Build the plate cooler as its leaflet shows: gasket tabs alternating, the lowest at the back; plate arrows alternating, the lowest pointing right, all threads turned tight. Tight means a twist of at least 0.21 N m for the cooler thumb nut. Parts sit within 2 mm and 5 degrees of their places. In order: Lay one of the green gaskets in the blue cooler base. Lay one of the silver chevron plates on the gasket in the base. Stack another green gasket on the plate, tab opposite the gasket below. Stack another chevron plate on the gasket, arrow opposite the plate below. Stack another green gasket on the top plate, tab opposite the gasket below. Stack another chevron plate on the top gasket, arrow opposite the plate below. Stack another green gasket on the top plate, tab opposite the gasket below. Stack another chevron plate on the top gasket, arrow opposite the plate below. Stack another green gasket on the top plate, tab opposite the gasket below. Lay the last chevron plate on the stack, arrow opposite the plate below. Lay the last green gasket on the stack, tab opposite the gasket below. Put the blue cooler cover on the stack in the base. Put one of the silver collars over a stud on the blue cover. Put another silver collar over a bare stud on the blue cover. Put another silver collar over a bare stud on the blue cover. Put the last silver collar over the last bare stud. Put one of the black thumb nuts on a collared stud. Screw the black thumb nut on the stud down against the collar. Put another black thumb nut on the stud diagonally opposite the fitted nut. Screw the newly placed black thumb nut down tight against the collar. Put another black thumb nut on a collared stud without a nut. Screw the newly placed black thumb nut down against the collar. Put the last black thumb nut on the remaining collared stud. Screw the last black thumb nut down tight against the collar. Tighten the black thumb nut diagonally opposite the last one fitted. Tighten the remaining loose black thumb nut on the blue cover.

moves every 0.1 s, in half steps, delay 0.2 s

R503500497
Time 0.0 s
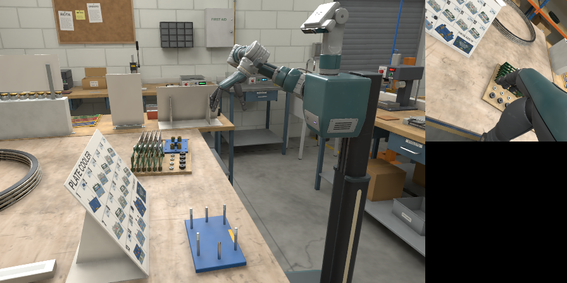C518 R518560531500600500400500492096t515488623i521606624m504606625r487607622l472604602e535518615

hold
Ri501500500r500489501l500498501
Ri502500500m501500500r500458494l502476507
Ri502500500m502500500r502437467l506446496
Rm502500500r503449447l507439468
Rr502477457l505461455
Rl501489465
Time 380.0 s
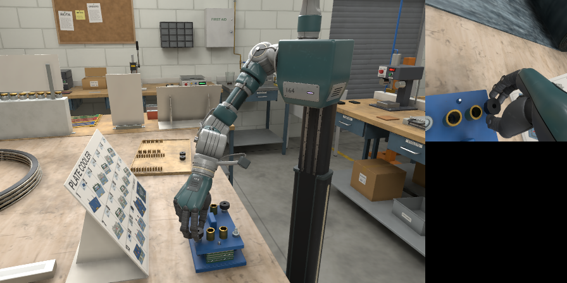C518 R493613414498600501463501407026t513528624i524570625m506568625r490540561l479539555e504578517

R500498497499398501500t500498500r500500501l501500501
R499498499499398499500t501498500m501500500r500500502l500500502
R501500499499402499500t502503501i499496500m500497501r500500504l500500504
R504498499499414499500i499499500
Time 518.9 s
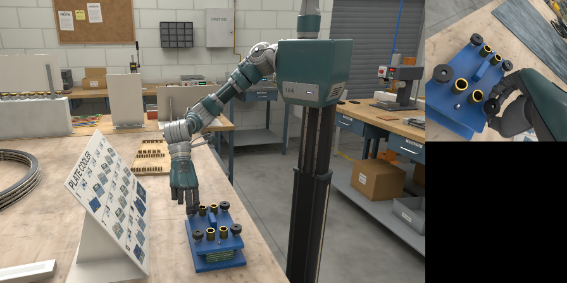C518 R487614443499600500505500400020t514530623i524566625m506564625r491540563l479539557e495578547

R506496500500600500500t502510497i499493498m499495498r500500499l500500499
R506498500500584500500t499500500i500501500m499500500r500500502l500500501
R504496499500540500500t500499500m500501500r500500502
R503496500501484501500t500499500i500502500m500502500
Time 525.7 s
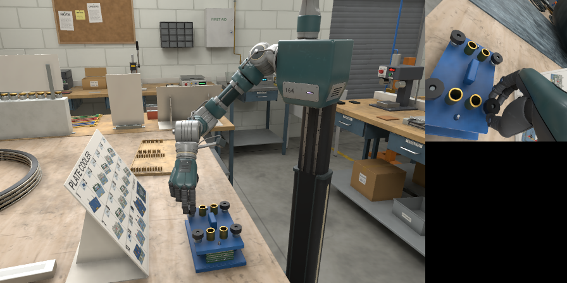C518 R487613443499600500486500401020t514530624i524567625m506564625r490541558l479541552e495578548

R504498499501570499500t501500500i500501500m500501500l500500501
R503498500501516501500t501499500i500502500m500501500
R503498500501462501500t502499500i500503500m500502500
R500500500501422501500t502498500i500503500m500502500
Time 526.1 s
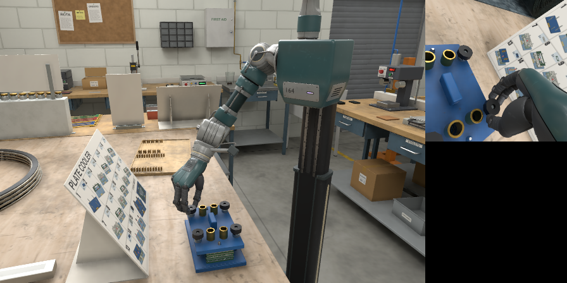C518 R487613443499600500429499429022t512529624i524567626m506565625r490541558l478541552e507587541

R499500499501402501500m500503500
R500500497501392501500i500500499
R501498499500390500500m500501500
R501498499500390500500t500499500r500500501l500499501
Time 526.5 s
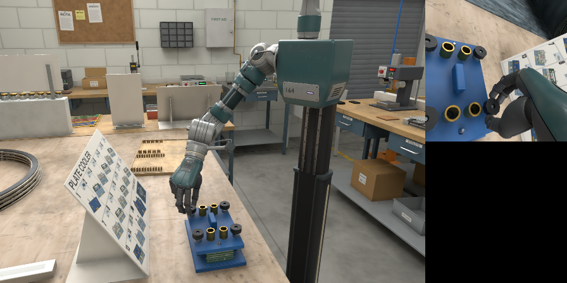C518 R487613443498600501467500406027t514527624i524570626m506568625r490541558l478541552e498581546

R501498499499394499500t501502500i499499500m500498500r500499508l501498507
R503500497499406499500t501504500m500495500
R504500499499426499500i500501500r500500506
R504498499499478499500t500504499i500499500m500499499
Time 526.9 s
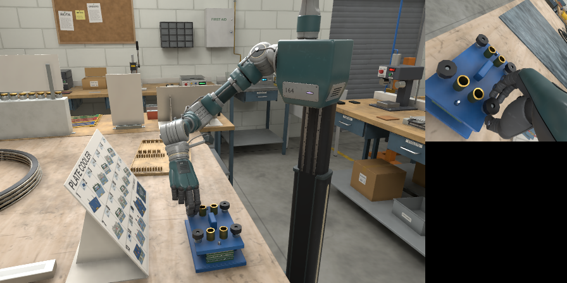C518 R486614443498600501542502409028t515526624i524570625m506569625r490540560l478540554e488570543

R504496502500534500500t501517495i499493499m500494497r500501498l500500498
R506496503500566500500t502521493i499490498m500492496r500500497
R504496502499570499500t502516495i499493498m500494497r500500497l501500497
R504496499499548499500t505517494i499491498m499491497r500500497l501501497
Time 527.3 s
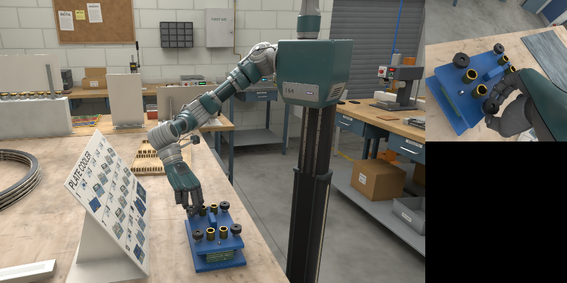C518 R486614443498600500558501419022t514530624i524569625m506565624r490540566l479539559e487568540

Rt505520493i498490497m499490496r500500497
Rt506524491i498488497m499488495r500500497l500500498
Rt506527489i498487496m500488495r500500497l500500498
R504496499500504500500t507529488i498486496m500488495l500500498
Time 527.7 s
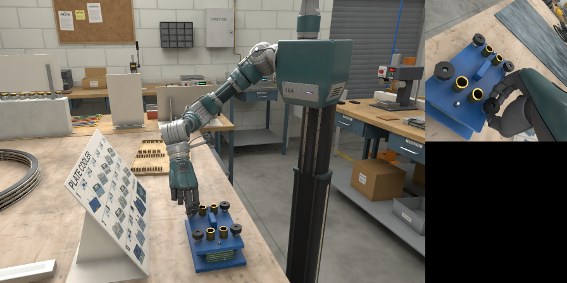C518 R486614443499600500528501404020t513531623i524568625m506565624r490540561l479540555e488571546

R506496500500530500500t506527489i498487496r500501497l500501498
R506496500500558500500t506526489m499489495l500501498e524526516
R506496500499550499500t506524491i498488497m499490496
Rt506523491i498489497r500501499l500501499
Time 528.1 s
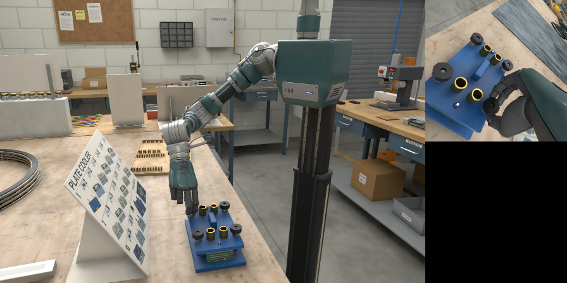C518 R486614443499600501521501402019t514531623i524567625m506564624r490540558l479540553e489572546

R506496497500506500500t507522492m500491496
Rt507521492i499489497r499501499
Rt506520493i499490497m501492497r499501499
R506496497499504501500m501493497
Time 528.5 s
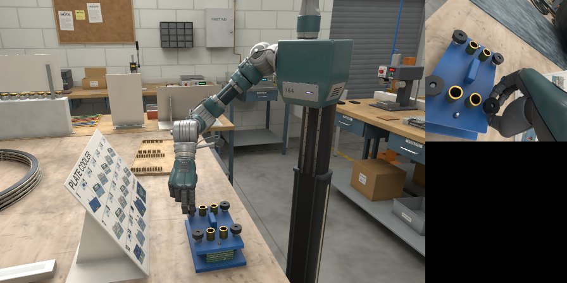C518 R486614443499600500499500400019t513531623i523568625m505564624r490542557l478542551e492575548

R507498499500534500500r500501499
R508498500501568499500t506520493
R508498500500586500500r500501500
R509496497500588500500t505516495i498492498m500494498
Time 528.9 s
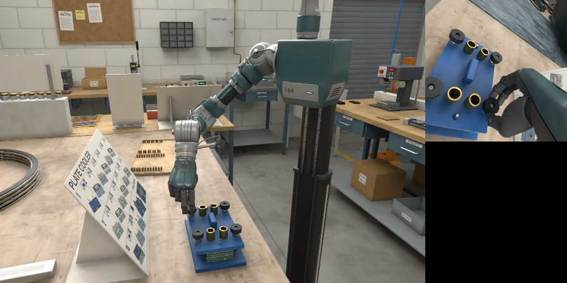C518 R486614443499600500490500400020t514531624i524568625m506564624r490542556l478542551e493576548

R509496497499580499500t502506498i499497499m500498499
R506496497499564499500t501500500i500501500m500501500r500499500
R506496497500516500500t502499500
R504498499501464501500t503499500i500502500m500501500
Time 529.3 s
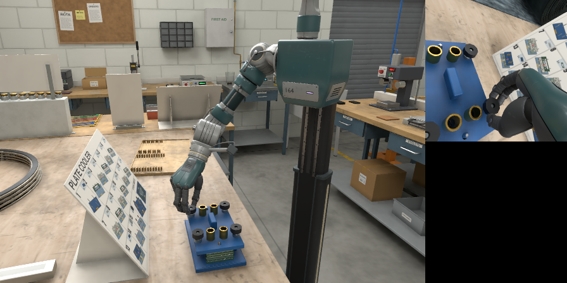C518 R487613443499600500437500423021t512530624i524568625m506565624r490543556l478542551e503585543

R501500499500424503500t503499500i500503500m500502500
R500500500500404503500i500502500
R500500500499396501500i500499500
R500500500500396500500t501499500i500497500r500500501l500500501
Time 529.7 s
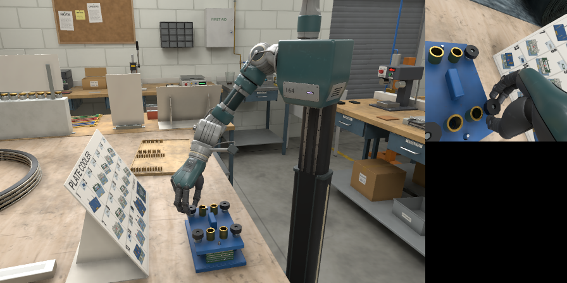C518 R487613443499600501449500414026t513527624i524570625m506567625r490542556l478542551e501583545

R500498500500396500500t501498500i500498500r500499502
R501498499500394500500t501499501i500501501m500500501r500498506l501498506
R503498497497404500500t501503501i500497501m500496501r500498509l501497508
R506498497499420499500i500496500
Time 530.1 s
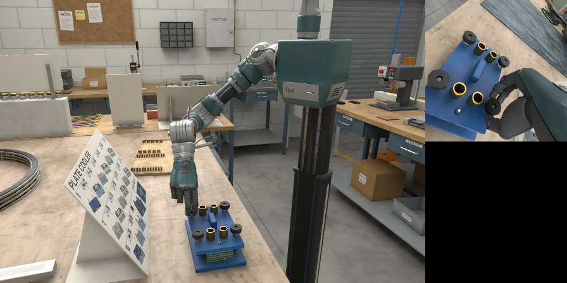C518 R487614443498600501521502402027t514526624i524569625m506568625r490542557l478542552e489571546

R506498500500468500500t500504500i500494500m500496500
R503498500500524500500t500510497i499495498m500497498r500501500
R501498504500562500500t501522492i498492497m500493496r500500497l501501498
R501498504499572499500t502520494
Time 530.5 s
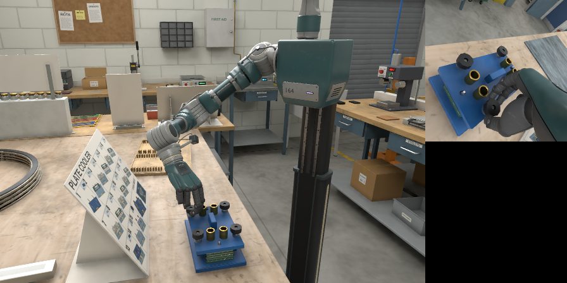C518 R487614443499600500567501426024t516526625i524566626m506565626r490540566l479539560e486567538

R503498500499552499500t504515495i499493498r500500497l501500497
R501496499500524500500t506516495i498491497m499491496r500500497l500500497
Rt507519494i498490497m499489496r500500497
R501496499t508522493i498489497m499489496r500500497l500500498
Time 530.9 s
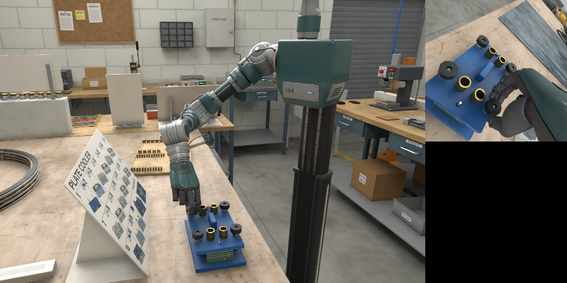C518 R487614443499600500531500405021t511531624i524566625m507566625r490540563l479539557e487570546

R501496499499502501500t508523492i498488497r500501497l500501498
R501496499500524500500l500501498
R501496499500554500500t507522493i498489497m500491497r500501498l500501498
R501496499500552500500t507521493m500492497r500501498l500501498
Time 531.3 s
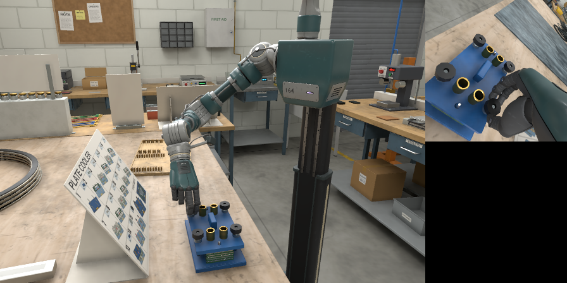C518 R487614443499600500528501404020t513530624i524566625m506564624r490540559l479540554e487570546

R501496499499528501500t507519493i498490497m500493497
Rt507517494i498491497m500494497r499501499
Rt506516495i498492498m500495498r499501499l500501499
R503496500500502500500r500502499
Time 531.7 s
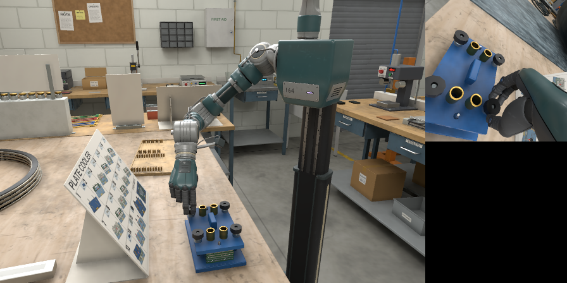C518 R487614443499600500499500400020t513530624i524566625m506564624r490541557l478541552e490573548

R504496502500526500500t506517495
R504498502501562499500r500501500
R507496502501584499500e552548482
R508496500500590500500t506514496i498492498
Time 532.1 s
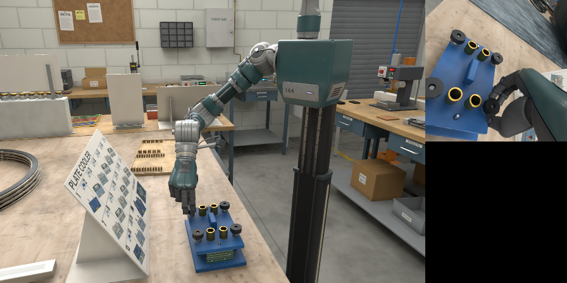C518 R486614443499600500487500401020t514530624i524566625m506564624r490543556l478542551e493576548

R507496499500582500500t503506498i499496499m500498499
R507496499500568500500t501500500i500501500m500499500
R504496499500524500500t502499500m500501500
R504498499501472501500t503499500i500502500m500501500
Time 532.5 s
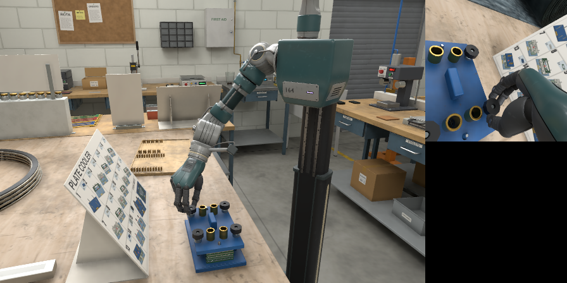C518 R487613443499600500438499422020t512530624i524566625m506564624r490543556l478542551e502583544

R503500500501430501500t503499500i500503500m500502499
R501502501501406501500t502498500i500503500m500503500
R501502501501396501500m500502500
R501500499500394500500t500498500r500498502l500499502
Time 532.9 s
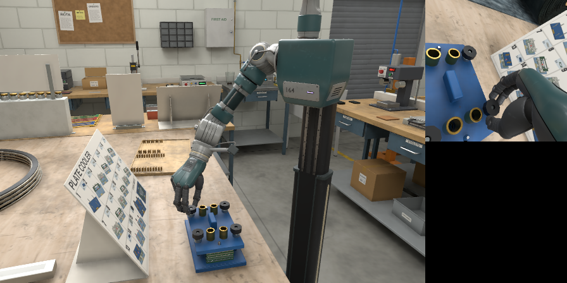C518 R487613443498600500446499416025t513527624i524568625m506566625r490543556l478542551e500582545

R503500497500396500500t501498500m500501500r500498504
R503500497500398500500r500499502l500499502
R504498499500404500500t501504501i500495500m500497501r500499508l501498507
R506498500499414499500
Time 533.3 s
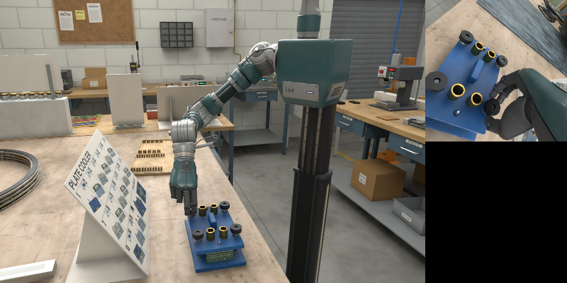C518 R487614443498600501517501401029t514525624i524570625m506568625r490541558l478541552e488570547

R506498500499450499500t500505500i500495500m500496500
R504500502500508500500t500505498i499497499m500499499
R503500503500552500500t501516495i498493498m500495497r500500498l500500498
R503498503499570499500t502525491i498489496m500490495r500500497l501500497
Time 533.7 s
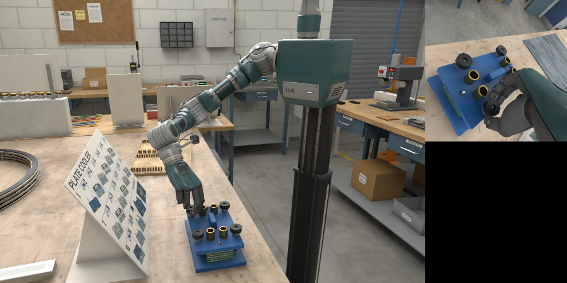C518 R486614443499600500567501426025t515526625i524567626m506566626r490540565l479539559e485565538

R501498501499560499500t505527490i498487496m499487495
R501498499499534499500t507527490i498485495m499487495r500500497l501501497
R501496499500512500500t509527490i497484495m499486495r500500497
R501496499t510526490i497485495l500500498
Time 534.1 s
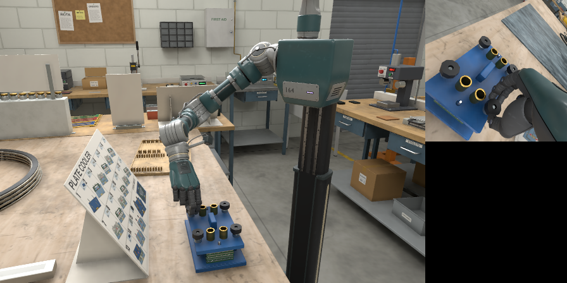C518 R487614443499600500533500406020t511531623i524566625m507565624r490540563l479539557e486568546

Rt510524492i497487496m500489496r500500497l500500498
R501496499500514500500t510521493i497489496m500491496l500500498
R503496500500546500500t510519494i497490497m500492497r500501497l500501498
R503496500500558500500t510517495m499493497l500501498
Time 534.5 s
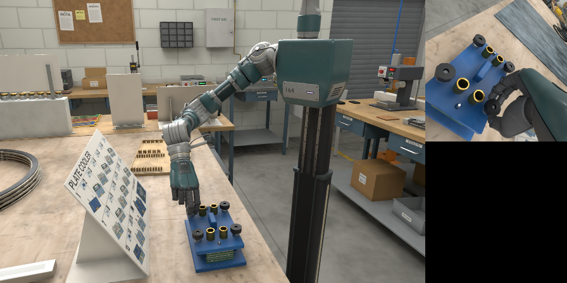C518 R487614443499600500528500404019t511530623i525565625m506564624r490540560l479540554e487568546

R503496500500536500500t510516496i498491498m499494498
R503496500500512500500t510515496r500501499l500501499
hold
Rt510514496i498492498m500496499r499501499
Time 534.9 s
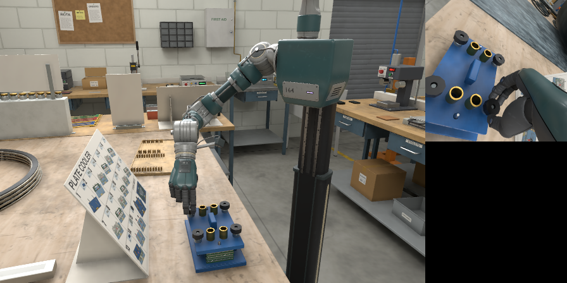C518 R486614443499600500500500400019t511530624i524565625m506564624r490541557l478541551e489571548

Rt510512497r499501499
Rm500497499
R504496502t509511497i499492498
Rt509511497i499493498
Rt508510497m500497499r500501500
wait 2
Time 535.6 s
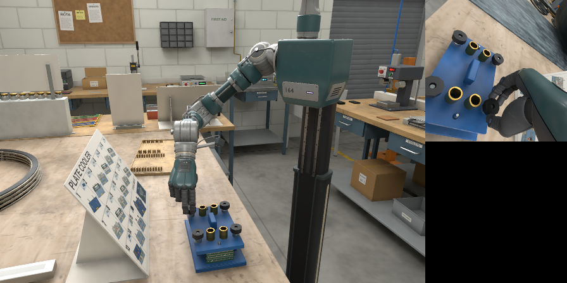C518 R486614443499600500499500400020t513530624i524566626m506564625r490543556l478542551e489571549

R507496502500538500500t509512497i498491498
R507496502500574500500t509513496i498491497m500496498
R507496502500590500500m500495498
R507496502501590499500t507510498i498493498m500496499
R507496499500580500500t502503500i499497500m500498500
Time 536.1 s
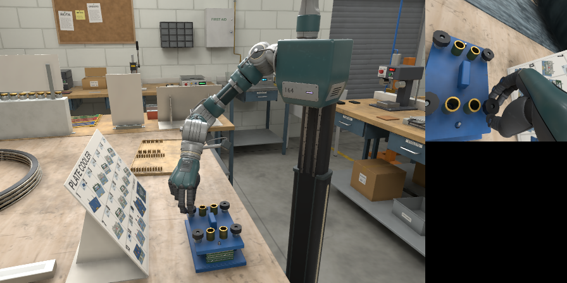C518 R486613443499600500468500405020t513530624i524566626m506564625r490543556l478542551e492575549

R507496499500560500500t500499500i500501500m499500500
R504498502500510500500t502499500m500501499
R501500501501460501500t503499500i500502500m500501499
R500500503501422501500t502498500i500502500m500501499
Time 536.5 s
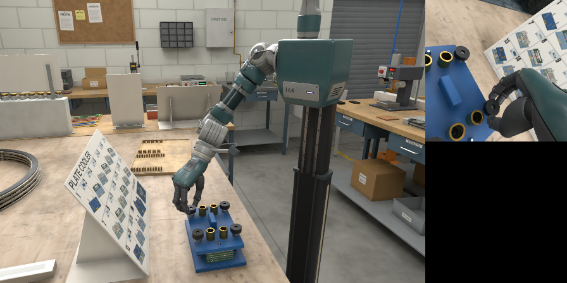C518 R487613443499600500428499431024t511528624i524567626m506567626r490543556l478542551e501583542

R500500500501404501500t501497500i500503500m500502500
R500500500500398503500m500502500
R501500499499398501500t500499500m500501500
R501500499500398500500t500499500r500498503l500498504
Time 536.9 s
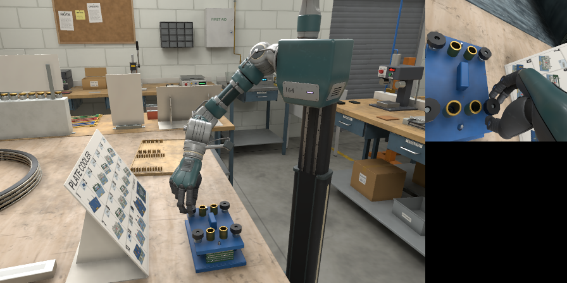C518 R487613443498600501476501403029t514525624i524570626m506569625r490543556l478542551e494576547

R501498499500398500500t501501500i499498499r500499506
R503498497500406500500t501505500i499494499m500496500r500498509l501498508
R504498499499420499500i500495500
R506500500499462499500t501504500i500501500m500496500r500499504
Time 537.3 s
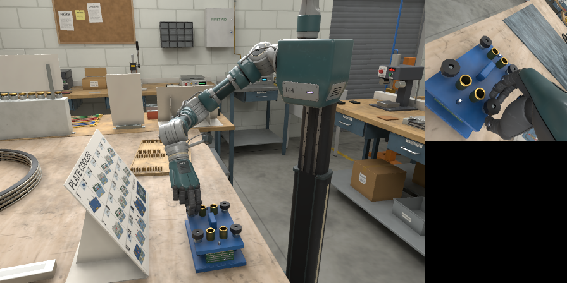C518 R486614443498600501546502411029t514525624i524570625m506569625r490542560l478540555e485566545

R504498502499520499500t501506498i500498499m500498499
R503498503500560500500t501521493i499491497m500492496r500500498l500500498
R503500503500572500500t503532487i498485496m500486494r500500497l501500497
R503498500499554499500t505532486i498483495m500485493
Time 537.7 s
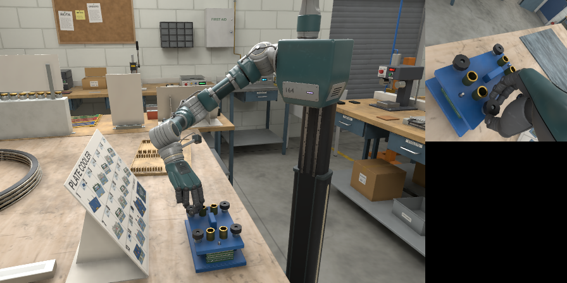C518 R486614443499600500556501417023t514529624i524568625m506566625r490540566l479539560e484564540

R503496500499528499500t508531486i497483494m499483493r500500497l501501497
Rt510531487i497484495r500500497
Rt511529489i497486496m499484494l500500498
Rt511526490i498487496m499486494r500500497l500500498
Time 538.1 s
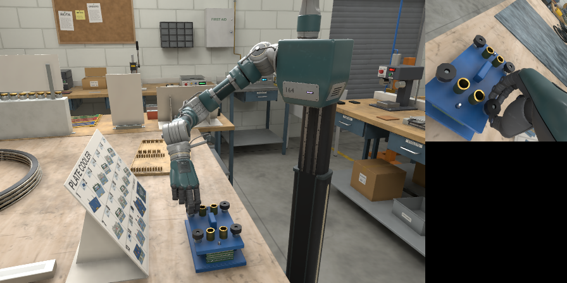C518 R487614443499600500528500404019t509532623i524565625m506565624r490540561l479540555e485567547

R501498499501520501500t511523492i498489497m500488495l500500498
R501498499501552501500t511519494i498491498m499490497r500501497l500501498
R501496499500556500500t511516495i497492498m500491497l500501498
Rt511514496i497493498m499492497r500501498
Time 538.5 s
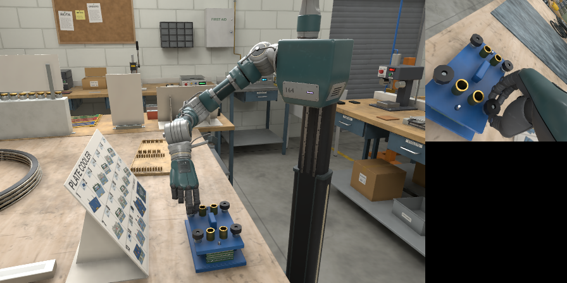C518 R487614443499600501519501402019t510531623i525565625m506565624r490540559l479540553e485567547

R501498499500510500500t512513496i498494498m500493497r500501499l500501499
Rt511512497m500494498r500501499l500501499
Rt511514496
Rt511518494i498491497m499493497r499501499
